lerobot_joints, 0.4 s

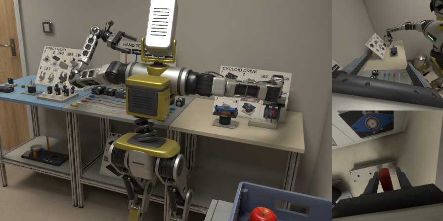R joints 75 66 -76 67 -96 88 -1, 471 -507 60, 0 -1 -100, 2 -100 1, 46. L joints 32 67 18 104 -41 91 -60, 340 291 404, 19 -94 -28, -90 -6 -43, 110. Torso joints 362. Base. Camera -1310 -551 704, 88 33 -35, 36 -93 3
{"right_j1.pos": 74.6, "right_j2.pos": 66.3, "right_j3.pos": -76.1, "right_j4.pos": 67.2, "right_j5.pos": -96.0, "right_j6.pos": 87.6, "right_j7.pos": -0.8, "right_grip.pos": 42, "left_j1.pos": 32.4, "left_j2.pos": 66.9, "left_j3.pos": 18.1, "left_j4.pos": 104.0, "left_j5.pos": -40.6, "left_j6.pos": 90.8, "left_j7.pos": -59.6, "left_grip.pos": 100, "t1.pos": 362.1, "forward.pos": 0.0, "left.pos": 0.0, "turn_left.pos": 0.0}

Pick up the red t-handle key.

{"right_j1.pos": 74.7, "right_j2.pos": 66.3, "right_j3.pos": -76.1, "right_j4.pos": 67.2, "right_j5.pos": -96.0, "right_j6.pos": 87.7, "right_j7.pos": -0.8, "right_grip.pos": 0, "left_j1.pos": 32.4, "left_j2.pos": 66.9, "left_j3.pos": 18.1, "left_j4.pos": 104.0, "left_j5.pos": -40.6, "left_j6.pos": 90.8, "left_j7.pos": -59.6, "left_grip.pos": 100, "t1.pos": 362.1, "forward.pos": 0.0, "left.pos": 0.0, "turn_left.pos": 0.0}
